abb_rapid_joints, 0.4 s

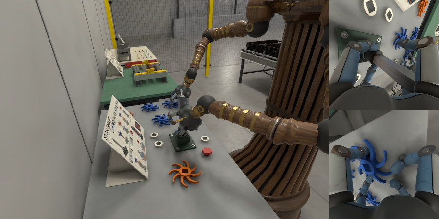R joints 79 83 -130 121 31 -56 -51, 555 -438 5, 40 -11 -91, -43 85 -30, 82, tips 0 -67 179, 34 0 132, 0 34 132, -67 0 179. L joints 53 62 -102 110 68 -47 -149, 652 4 107, 24 -64 -73, 83 -26 49, 82, tips 0 62 179, 40 3 179, -3 -40 179, -63 0 179. Torso joints 324. Base. Camera 882 818 669, -16 -87 -48, -98 21 -6
T_ROB_R: MoveAbsJ [78.6,82.7,-129.9,121.4,31.5,-55.7,-51.2], vmax, fine, tool0;
T_ROB_R: g_MoveTo 81.9;
T_ROB_R: Set_thumb [0.0,-67.0,178.7];
T_ROB_R: Set_index [33.8,0.3,132.5];
T_ROB_R: Set_middle [0.1,34.5,132.3];
T_ROB_R: Set_ring [-67.4,0.3,179.2];
T_ROB_L: MoveAbsJ [52.9,61.6,-102.2,110.0,67.9,-46.8,-149.2], vmax, fine, tool0;
T_ROB_L: g_MoveTo 82.3;
T_ROB_L: Set_thumb [0.0,62.0,178.8];
T_ROB_L: Set_index [40.3,2.7,178.7];
T_ROB_L: Set_middle [-2.6,-40.0,178.5];
T_ROB_L: Set_ring [-62.5,0.0,178.8];
Set_torso [324.3];
Set_base [0.0,0.0,0.0];

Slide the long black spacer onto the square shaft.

T_ROB_R: g_MoveTo 82.0;
T_ROB_R: Set_thumb [0.0,-67.0,178.9];
T_ROB_R: Set_index [33.9,0.4,132.4];
T_ROB_R: Set_middle [0.1,33.8,132.8];
T_ROB_R: Set_ring [-67.1,0.3,178.7];
T_ROB_L: MoveAbsJ [53.0,61.7,-102.2,110.1,67.8,-46.9,-149.1], vmax, fine, tool0;
T_ROB_L: g_MoveTo 99.2;
T_ROB_L: Set_index [55.4,1.3,178.8];
T_ROB_L: Set_middle [-2.9,-57.1,179.4];
T_ROB_L: Set_ring [-62.7,0.0,179.0];
Set_base [0.1,0.0,0.0];
